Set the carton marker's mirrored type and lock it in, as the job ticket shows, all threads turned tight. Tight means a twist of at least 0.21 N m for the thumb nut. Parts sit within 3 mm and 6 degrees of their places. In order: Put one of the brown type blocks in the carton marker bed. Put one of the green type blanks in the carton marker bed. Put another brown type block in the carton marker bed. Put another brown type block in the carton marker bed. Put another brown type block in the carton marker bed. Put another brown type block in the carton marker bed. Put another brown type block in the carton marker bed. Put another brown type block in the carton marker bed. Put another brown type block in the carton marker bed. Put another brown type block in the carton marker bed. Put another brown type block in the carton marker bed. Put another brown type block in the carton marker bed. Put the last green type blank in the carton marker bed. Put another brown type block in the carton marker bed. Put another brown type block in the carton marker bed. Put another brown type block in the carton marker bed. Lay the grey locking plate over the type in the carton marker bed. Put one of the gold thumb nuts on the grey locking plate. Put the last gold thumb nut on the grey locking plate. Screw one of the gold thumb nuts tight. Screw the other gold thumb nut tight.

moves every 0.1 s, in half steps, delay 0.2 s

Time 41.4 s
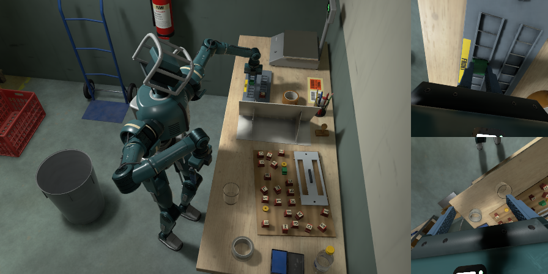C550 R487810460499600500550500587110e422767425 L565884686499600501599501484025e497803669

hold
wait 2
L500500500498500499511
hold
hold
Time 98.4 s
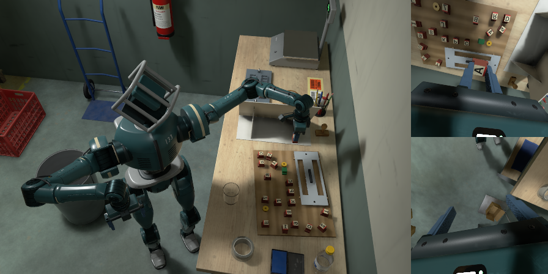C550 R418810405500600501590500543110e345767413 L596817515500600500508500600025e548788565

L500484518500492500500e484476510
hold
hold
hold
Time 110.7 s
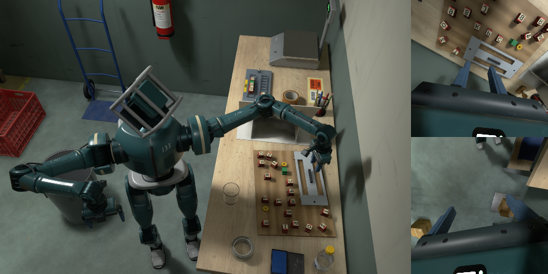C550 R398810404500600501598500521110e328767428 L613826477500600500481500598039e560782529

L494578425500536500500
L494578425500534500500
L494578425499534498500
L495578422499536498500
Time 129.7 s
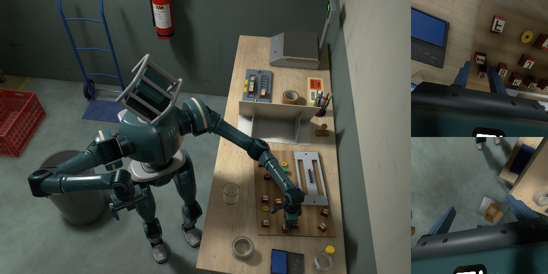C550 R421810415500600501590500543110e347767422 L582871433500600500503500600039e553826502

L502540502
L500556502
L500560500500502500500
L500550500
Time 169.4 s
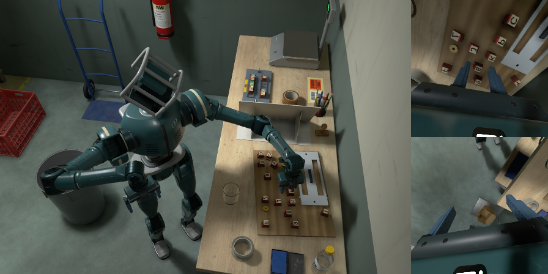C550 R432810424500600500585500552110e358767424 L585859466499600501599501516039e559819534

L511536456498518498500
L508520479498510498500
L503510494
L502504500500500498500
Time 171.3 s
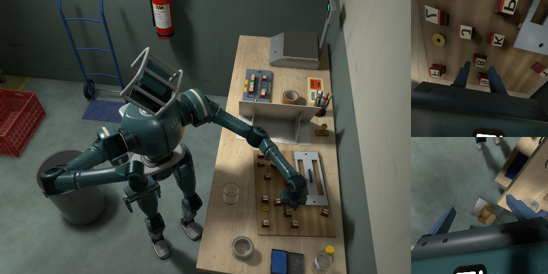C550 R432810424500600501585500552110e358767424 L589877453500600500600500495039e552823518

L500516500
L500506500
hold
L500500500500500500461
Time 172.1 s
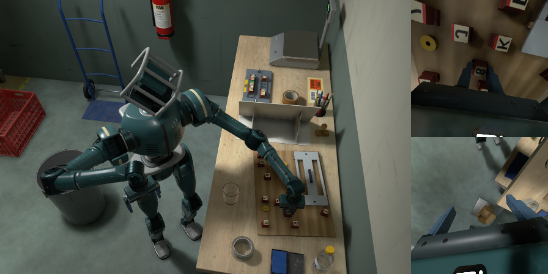C550 R432810424500600501585500552110e358767424 L589886453500600500600500494030e551826517

hold
L500482500
L500462500
L502434504
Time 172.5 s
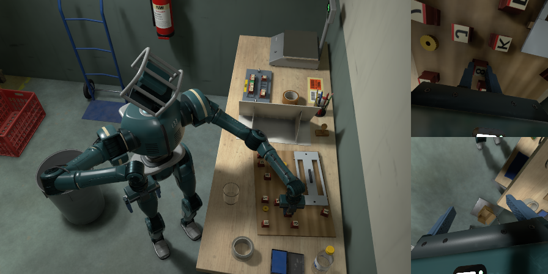C550 R432810424500600501585500552110e358767424 L589886453500600500600500494025e551826517

L502414514e523464523
L501408538500504500500
L500416564500510500500
L500428583500514502500
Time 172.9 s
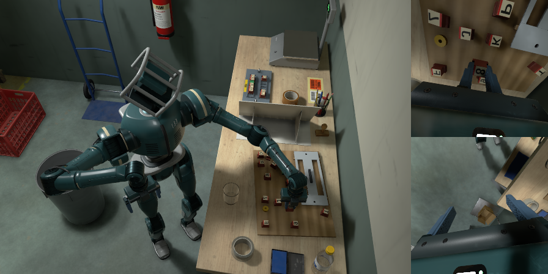C550 R432810424500600501585500552110e358767424 L589874454500600500600500494025e554822520

L501434593500514502500
L501440595500514502500
L502440597502514500500
L501440595502514500500
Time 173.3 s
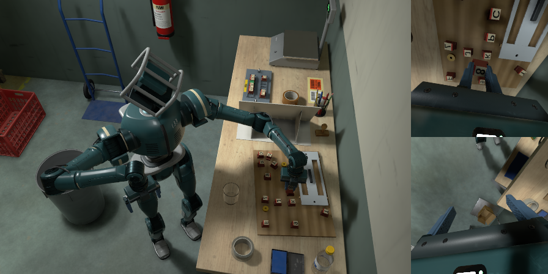C550 R432810424500600501585500552110e358767424 L589856472500600499599500485025e560817537

L499440595500514502500
L502440597500514502500
L502442597500514500500
L504442596500514500500
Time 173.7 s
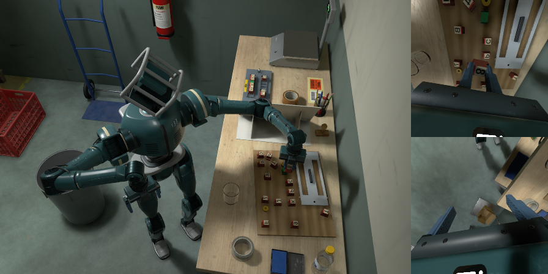C550 R432810424500600501585500552110e358767424 L589844491500600500597500475025e561812555

L502442597502514502500
L502442597502514502500
L503442594500514500500
L503440594500514500500
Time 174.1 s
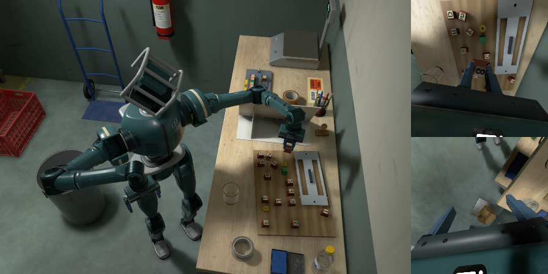C550 R432810424500600501585500552110e358767424 L589832511500600500594500465025e559805572

L505442592500514500500
L505452576500510500500
L505462558500508500500e478472531
L506466546502508500500e481466522
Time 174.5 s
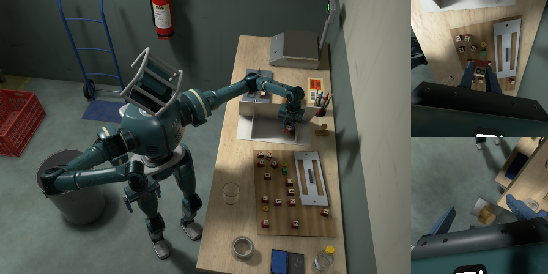C550 R432810424500600501585500552110e358767424 L590821529500600500590500457025e553797586

L505468542502506500500e481464522
L505472538500506500500e484474518
L503480526e488480514
L501492512e495488505
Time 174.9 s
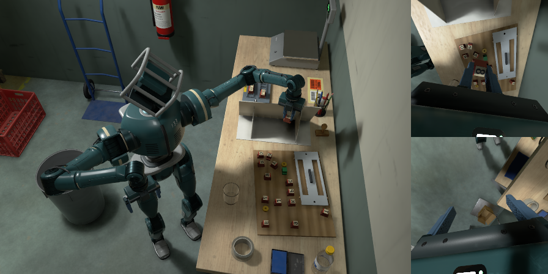C550 R432810424500600501585500552110e358767424 L591812540500600500588500452025e548790592

hold
hold
hold
B499501504
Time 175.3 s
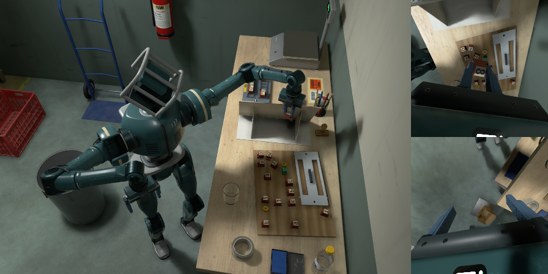C550 R432810424500600501585500552110e358767424 L591810543500600500587500450025e546788594

B497504514
B495509528
L502502504 B492513541
B490517553
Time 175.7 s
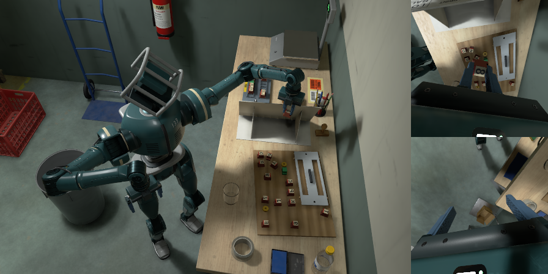C550 R434810425500600501584500554110e360767423 L591810548500600500588500453025e546788596

B488519563
B486521572
B485523576
B484523578
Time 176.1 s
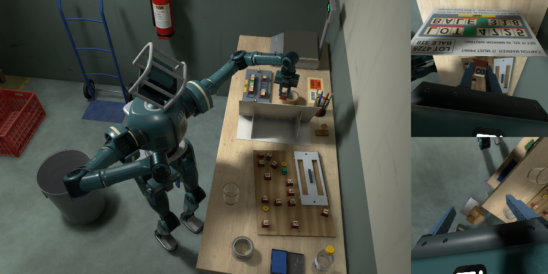C550 R455810435499600501574500567110e379767421 L590811581500600500595500468025e538788619

B485523576
B485522573
B487520568
B488517560
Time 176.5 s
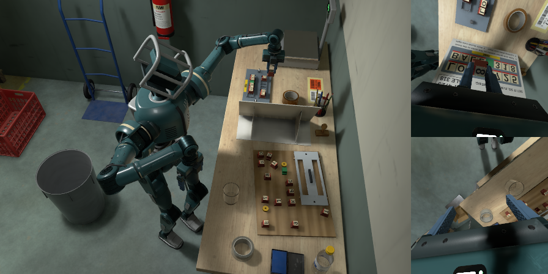C550 R479810454499600500557500582110e409767423 L579811627500600499599500490025e519788652

B491514548
L500498496502500501500 B494511534
B497507521
hold
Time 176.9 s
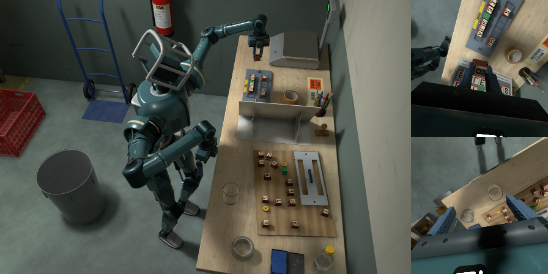C550 R494810471499600500543500590110e431767430 L564811658500600499600500506025e500788674

hold
hold
hold
hold
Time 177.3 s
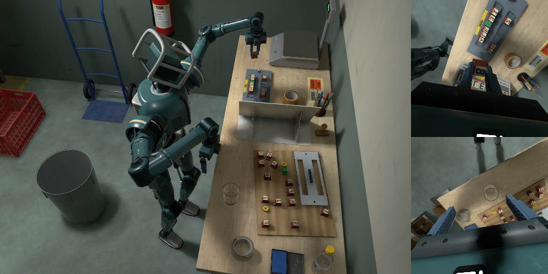C550 R496810473499600500541500591110e436767432 L562811661500600500600500508025e496788678

hold
hold
L502514510500502500500e487488502
L504530522500504500500e474468502
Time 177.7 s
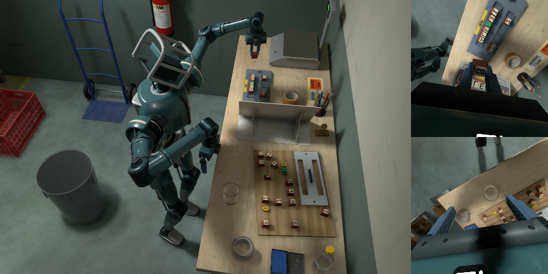C550 R496810473499600500541500591110e436767431 L562811661500600500600500508025e496788678

L507552539500506500500e465460502
L508570549500508500500e470472502
L510584559500510500500
L512588565500510500500
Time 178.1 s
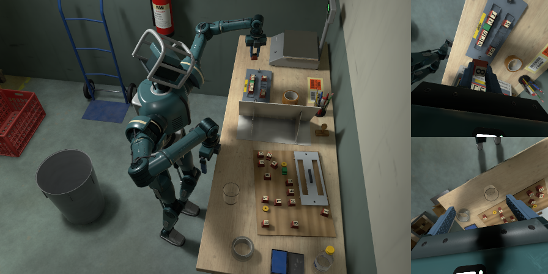C550 R496810473499600500541500591110e436767431 L563819667500600500600500505025e492783678

L513590565501510498500
L512590565501510498500
L512590565500512500500
L511590566500512500500
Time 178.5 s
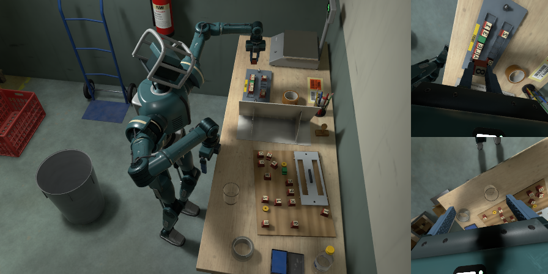C550 R496810473499600500541500591110e436767431 L565837680500600500600500498025e490783679

L513590565501510498500
L512588565501510498500
L511584562500510500500
L511576557500510500500
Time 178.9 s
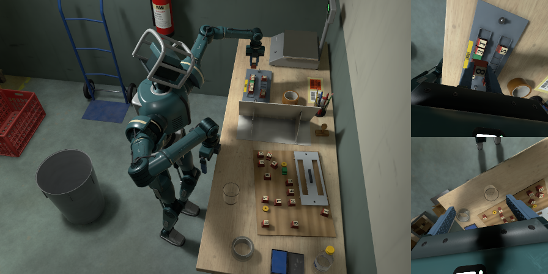C550 R496810473499600500541500591110e436767431 L567856694500600499599500490025e494788678

L508560545503508499500
L507542531
L502522514500502500500
L502510505
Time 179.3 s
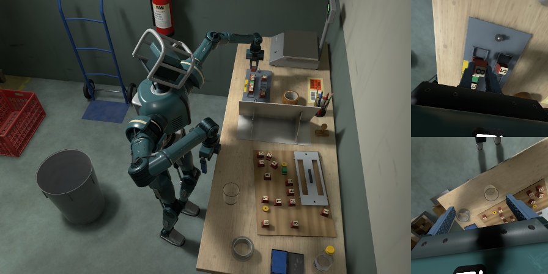C550 R496810473499600500541500591110e436767431 L569871705500600500599500483025e502796676

L500504500500500500500
hold
hold
hold
